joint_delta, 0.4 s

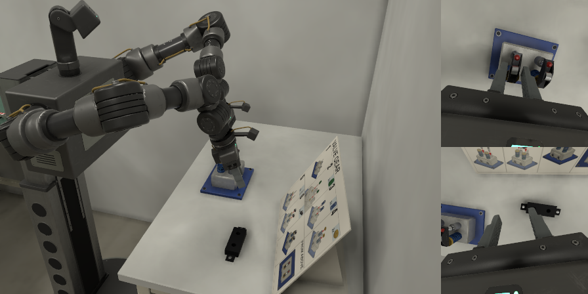R joints 115 11 -109 89 -66 8 -31, 617 -64 182, 32 12 -94, 36 -93 0, 50. L joints 118 26 -114 118 -69 3 0, 517 186 133, 24 0 -97, 1 -100 0, 26. Torso joints 724. Base. Camera 848 -981 830, -26 83 -50, 95 30 0

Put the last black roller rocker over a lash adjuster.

R500499500500500500501500 L543522519507479544489500 B500500500
